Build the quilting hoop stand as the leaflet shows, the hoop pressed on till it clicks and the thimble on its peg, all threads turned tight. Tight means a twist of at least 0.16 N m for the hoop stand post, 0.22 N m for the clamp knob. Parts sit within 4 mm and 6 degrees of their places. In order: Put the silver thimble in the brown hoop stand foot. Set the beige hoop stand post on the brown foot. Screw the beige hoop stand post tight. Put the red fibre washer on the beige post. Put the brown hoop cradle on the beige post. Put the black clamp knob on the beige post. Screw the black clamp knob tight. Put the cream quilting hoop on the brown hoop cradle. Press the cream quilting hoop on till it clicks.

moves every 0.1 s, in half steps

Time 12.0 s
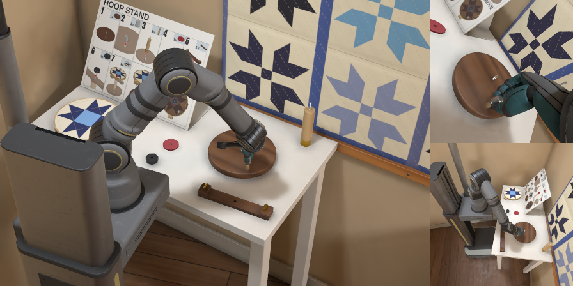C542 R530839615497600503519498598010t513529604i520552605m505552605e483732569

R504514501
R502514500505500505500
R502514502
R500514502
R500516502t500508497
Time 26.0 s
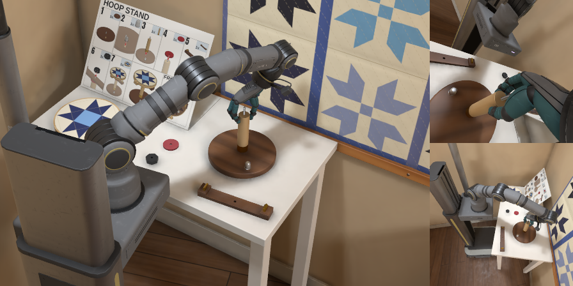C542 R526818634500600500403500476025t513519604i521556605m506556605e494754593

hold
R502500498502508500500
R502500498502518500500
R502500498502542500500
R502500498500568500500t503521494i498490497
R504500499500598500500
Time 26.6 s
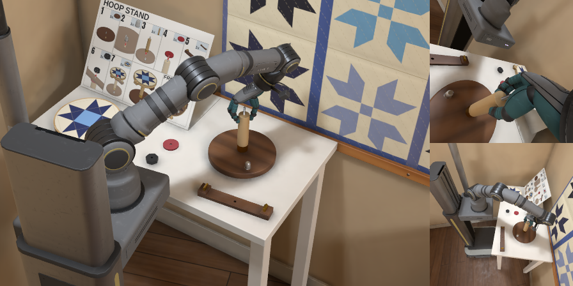C542 R526818634500600501400500496025t512519604i521557605m506556606e495752590

R504498501500624500500
R504498501500642502500
R502498498500650502500
R502500498500654502500
R502500498500656500500
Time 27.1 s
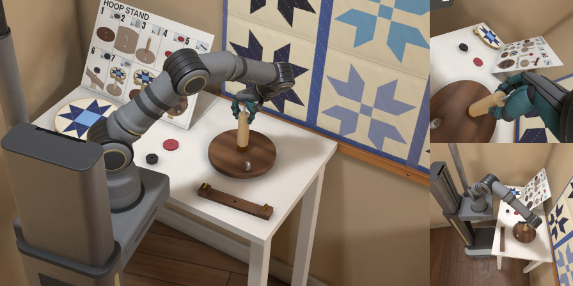C542 R527818634500600500434500575025t513519604i521557605m506556606e489739579

R502500498500656500500
R502500498500656500500
R502500498500654500500
R503500496500650500500
R503500496502632500500
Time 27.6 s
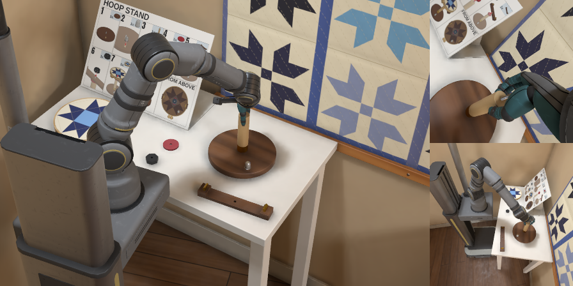C542 R527818634500600499525501597025t513519604i521557605m506556606e472726574

R501500496500612500500
R500500498500594500500
R500500498500582500500
R500500500500574498500
R500500500500566498500
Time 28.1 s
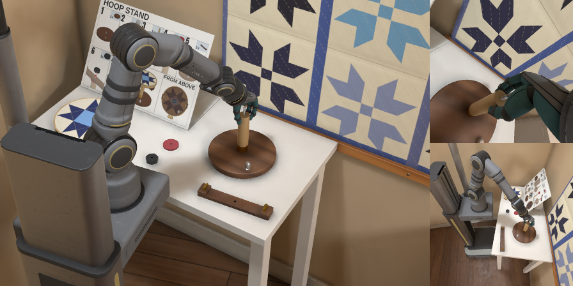C542 R527818634500600499575501566025t514520604i521557605m506557606e460722578

R500500500500562498500
R500500500500560498500e445510564
R500500500498562500500
R502502500498582500500
R502500500496610499500t504520494i497488497m499489496e414554620
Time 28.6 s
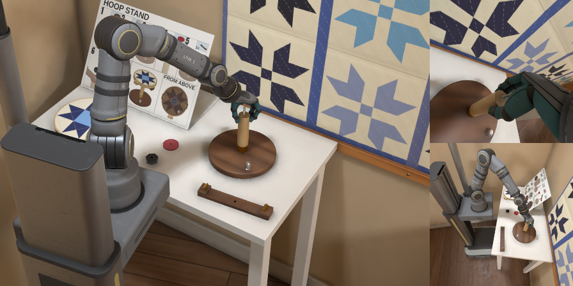C542 R527818633498600501596501529025t513520604i521557605m506557605e450724590

R502498500496632497500
R502498500497646495500
R502498502497652495500
R500498502496654497500
R500500502496654499500t501522494i499490497m500492497
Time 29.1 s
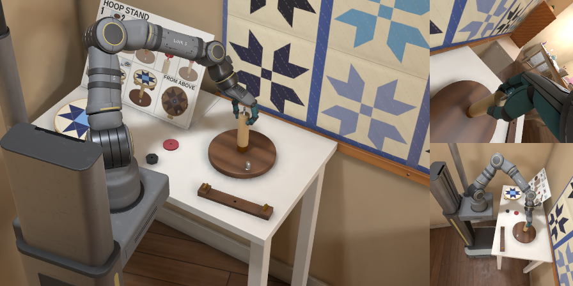C542 R527818633500600501580501440025t514518604i519556605m505555605e439739613

R500500502498654500500
R500500502498652502500
R500500502498652502500
R500500502498652502500
R500500502497648504500
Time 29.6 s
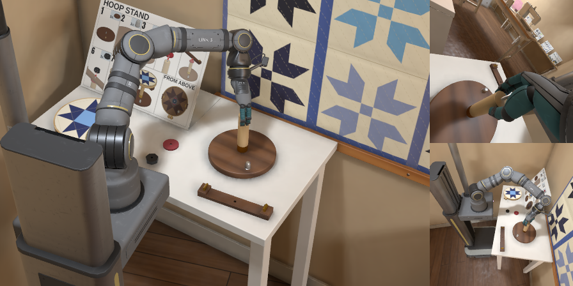C542 R527818634501600501495501400025t512519604i520557605m505556606e454756624

R500500500497614504500
hold
hold
R502500498500512502500
hold
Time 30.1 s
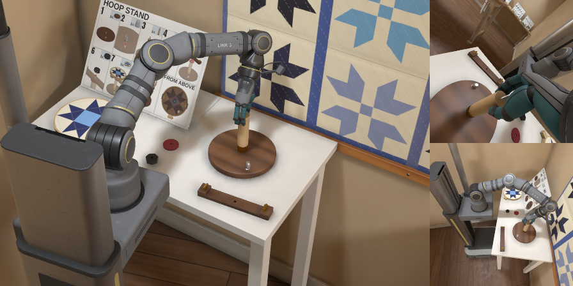C542 R527818634500600500457500410025t512519604i520557605m505557606e467762622

hold
hold
R502498500500500500500
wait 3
R502500498500494502500t504519495i498490498
R502500498498484502500t502509498i499496499m500495499
R502500498498458502500t500499500i500500499m500501500
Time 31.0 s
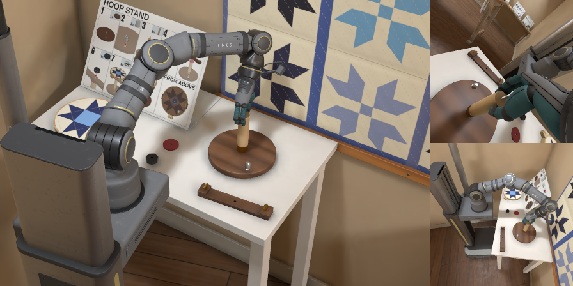C542 R527818634500600501458501409025t512519604i520557606m505557606e467761622

R502500498498430502500i500501500
R502500498498398500500t500498500i500502500m500502500
R500500500498374500500t500498500m500502500
R500498500498358500500t500497500i500504500m500503500
R500498500498350500500t500496500i500505500m500505499
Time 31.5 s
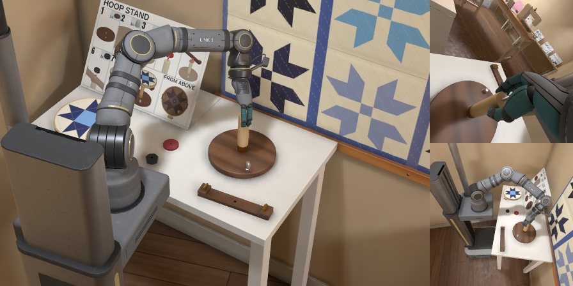C542 R527818634500600501516501401032t512516605i520560605m505560606e453754623

R500498500496346499500t500498500
R500498500496344499500
R498498500498344498500
R498500502498344500500t500501500
R498502502498346500500
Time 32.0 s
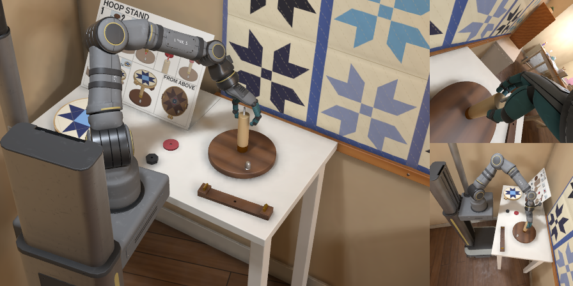C542 R528818633500600500591500458038t512514605i520564605m505564605e439737611

R498504502498350500500
R498502502500374498500
R498498502502402498500
R500494502502426498500
R502494502502440498500
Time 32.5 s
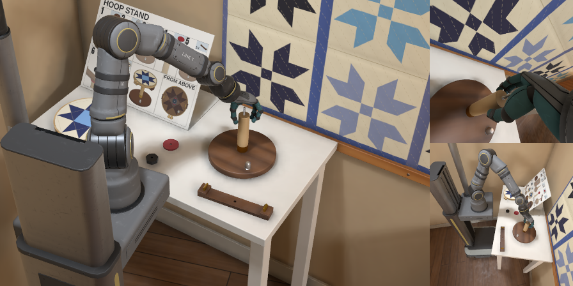C542 R527819633500600499594500534037t512515605i520564605m505564605e450724591

R502494500502444498500
R502494500502446498500e549490437
R502494500500446500500
R502494502500446500500
R502496502500446500500
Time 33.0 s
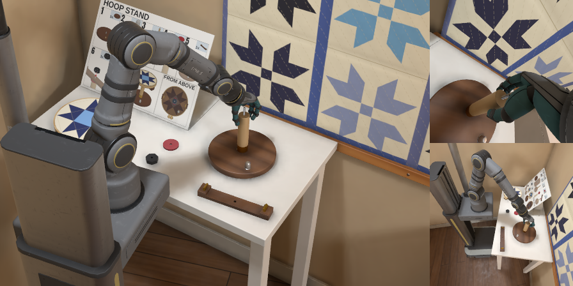C542 R527819633500600499577500564037t512515605i520564605m505564605e460722579

R502496502502444498500
R502496502502444500500
R502496502502426500500e548514467
R502498502502400500500
R501498504502374500500
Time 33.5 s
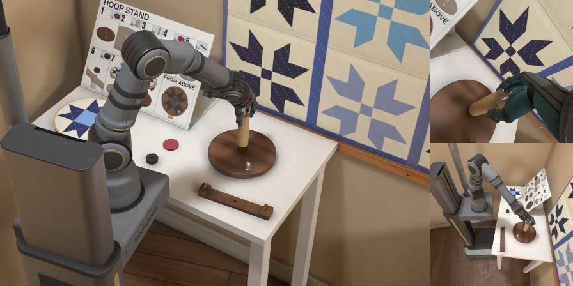C542 R527818634500600499545501589037t512515605i520564605m505564605e468724572

R502498502504358499500
R502498500502350500500
R503500496502346500500
R501500496500346500500
R501502496500346500500
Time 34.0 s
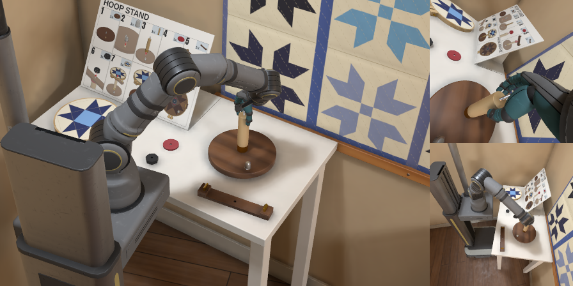C542 R527818634500600501455499589037t512515605i520564605m505564605e486734571

R501504496498348500500
R501504496498348500500
R500504498496348499500
R500502498496348499500
R500502500496374499500
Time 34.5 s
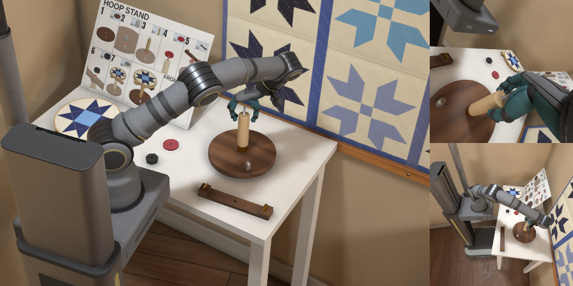C542 R527818634499600502401499512037t512515605i520564605m505564605e497751583

R500502500496416499500
hold
hold
hold
R500500500
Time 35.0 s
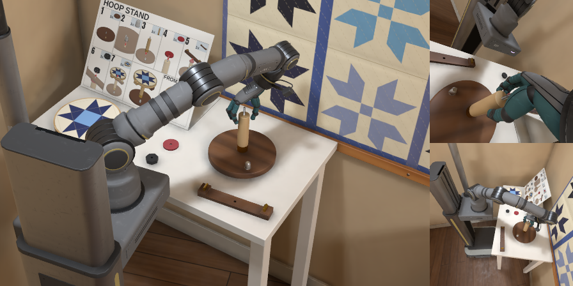C542 R527818634499600500403499476037t512515605i520564605m505564605e497756590

R500500500500500500500t500501500i500499500
Rt500505500i500495500m500495500
R498498500
R498498500500502500500t500505500i500495500m500495500
R498498500500504500500t500504500i500495500m500495500
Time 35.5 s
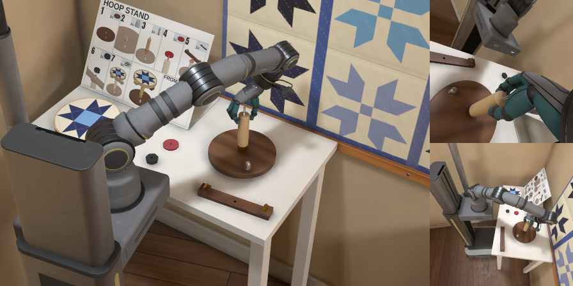C542 R527818634499600500403499476029t513518605i520559605m505560605e497756590

R498498500500508500500t500499500i500495500m500495500
R498498500500512500500t500504499i500498499m500499499
R500500500500530500500t501513497i499495498m500496498
R500500500500552500500t502521494i499492498m500493497
R500498500500584500500t503522494i499491498m500492497
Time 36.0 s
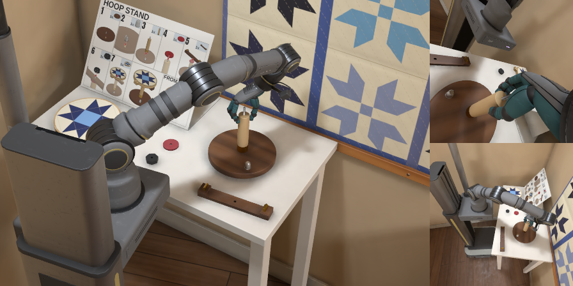C542 R527818634499600500400499492025t512520604i521558605m505558605e497754588

R500498502500612500500i498490498m500491497e492446426
R500498500500616500500
R500498500500600500500
R500498500500578500500
R500498500500562500500
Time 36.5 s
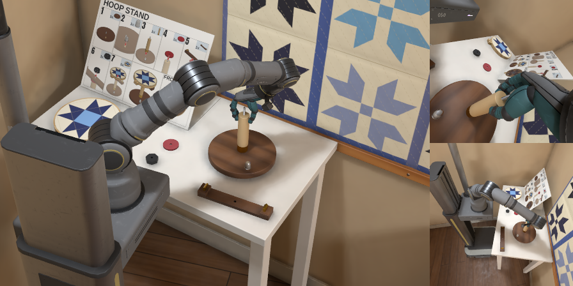C542 R527818634500600500415500553025t512520604i520558605m505558605e495745576

R500498500502556500500
R500498500502552500500
R500498502502570500500
R500498502500596500500
R500498502500624500500
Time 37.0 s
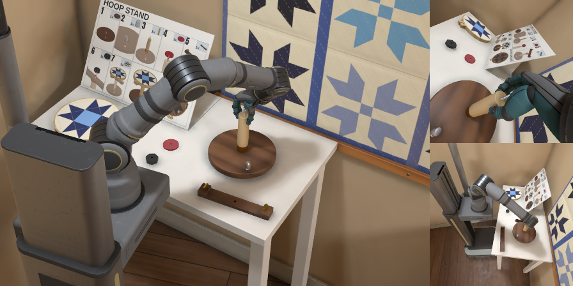C542 R527818634500600501446499584025t513520604i520557605m505557605e489738571

R502498500500642500500
R502500500500650500500
R502500498500652500500
R502500498500638500500
R500500498500614500500
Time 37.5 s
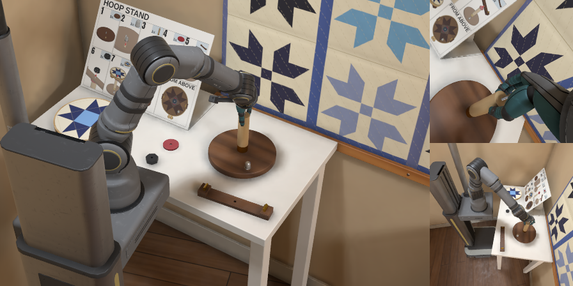C542 R527818634500600500535500594025t513520605i520557605m505557605e472725570

R500500498500592500500
R500500498500576498500
R500500498500570498500
R500500500500564498500
R500500500500558500500e449498553
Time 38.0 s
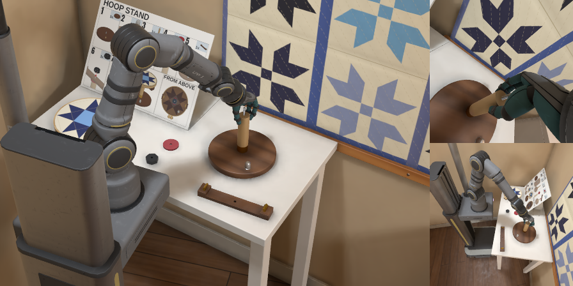C542 R527818634501600500575500566025t513521604i520558606m505558605e461722577

R502500500500554500500
R502500500500554500500
R502500500500554500500e452510557
R502500500498564500500
R502500498498588500500e440528582
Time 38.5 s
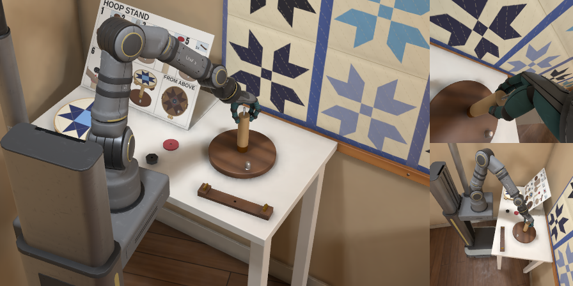C542 R527818634499600501594500535025t513521604i520558606m505558605e452723587

R502500498496614497500
R502498498496634497500
R502498498497646495500
R502498500496652497500
R500500500496654497500
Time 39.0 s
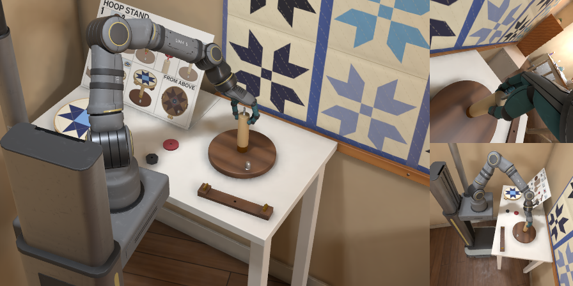C542 R527818634500600500588500452025t513519605i520557606m505557605e442733606

R500500500498654500500
R500500500498654502500
R498500500500654502500
R498500500499654504500
R498500500499652504500
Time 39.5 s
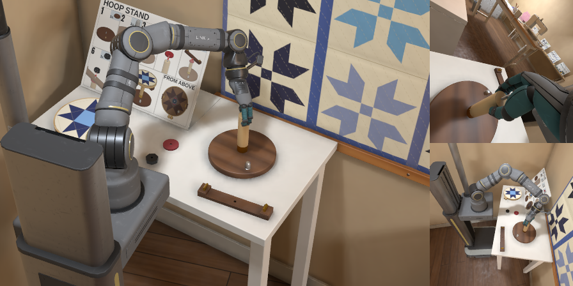C542 R527818634501600500519500402025t512520605i520557606m505558605e453750621

R498500498499640504500
R498500498497600504500
hold
R498500498499524504500
hold
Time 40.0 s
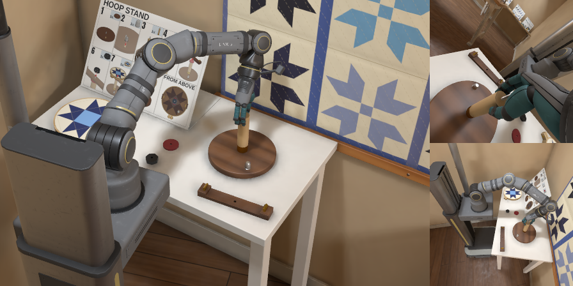C542 R527818634500600499457499409025t512520605i520557606m505557605e468759621

hold
Rt504521494i499490497m500492498
Rt503514496i499493498m500495498
R500500500500494502500t500503500i500498500m500499500
R500500500500482502500t500499500i500501500m500501500
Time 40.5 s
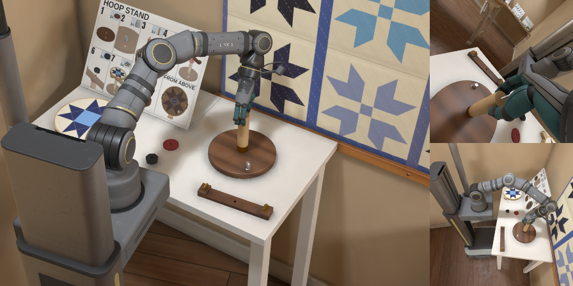C542 R527818634500600500458499409027t512518605i520558606m505558605e468759621

R500500500500456500500t500499500i500502500m500502500
R500500500502426500500t500499500i499502500m500502500
R502500500502394500500t500498500i499503500m500503500
R502498498500370500500t500495500i500506500m500505500
R502498498498356500500t500497500i500505500m500504500
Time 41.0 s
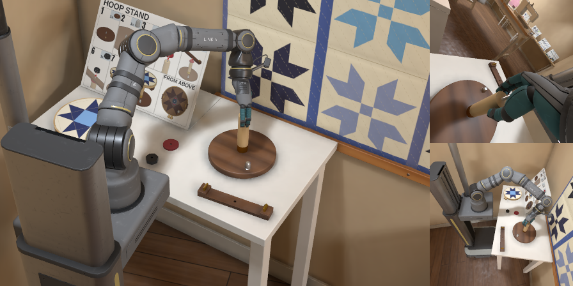C542 R527818634499600501510501401036t512515605i520563606m505563605e458753621

R500498498498348500500i500503500
R500498500498346500500
R500500500498346500500t500501500
R500500502498346500500
R498502502500346500500
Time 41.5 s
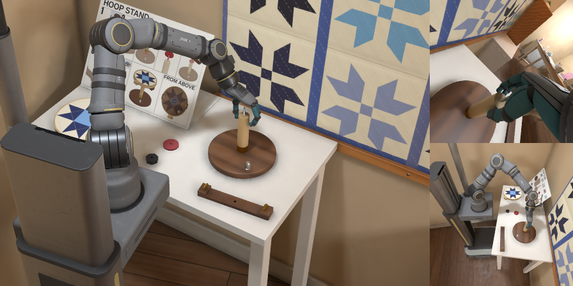C542 R527818633499600499588500452038t512514605i520564606m505564605e443737611

R498502502500346500500
R498502502502354500500
R498500502502380498500
R500498502502406498500
R500496502502428498500
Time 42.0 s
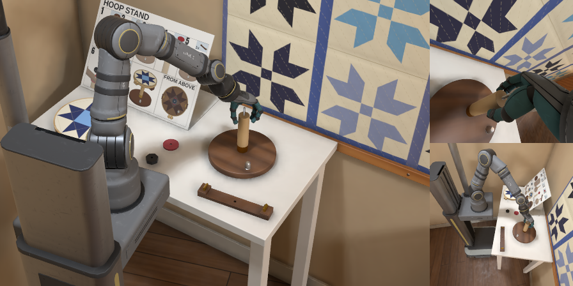C542 R527819634500600499595501532037t512515605i520564606m505564605e450724591

R502496500502440498500
R502496500502444498500
R502494500502446498500e546494441
R502496500500446500500
R502494500500444500500
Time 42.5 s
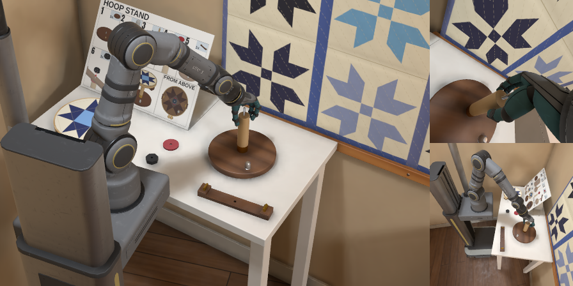C542 R527819633500600499578501563037t512515605i520564606m505564605e459722580

R502496502500444500500e544504452
R502496502502444500500
R501496504502436500500
R501498504502412500500
R502496502502386500500
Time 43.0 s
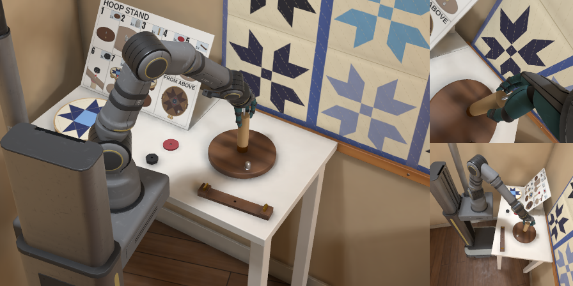C542 R527819634500600498545501589037t512515605i520564606m505564605e468724572

R502496502502364500500
R502496500504352501500
R502498498502348500500
R503502496502346500500
R501504496500346500500
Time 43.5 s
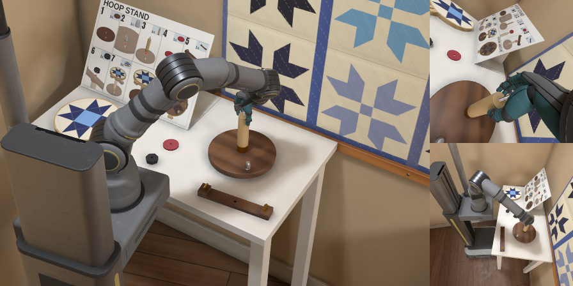C542 R527818634501600501455500589037t512515605i520564606m505564605e485734567

R501504496500348500500
R501504496498348500500
R501504496498348500500
R501504496496348499500
R500504498496358499500
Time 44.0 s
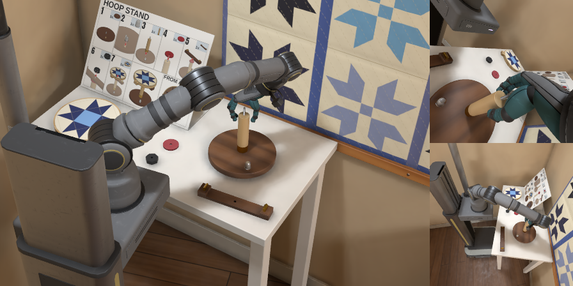C542 R527818634500600502401500513037t512515605i520564606m505564605e498751579

R498502498496394499500
hold
hold
R500500500
hold
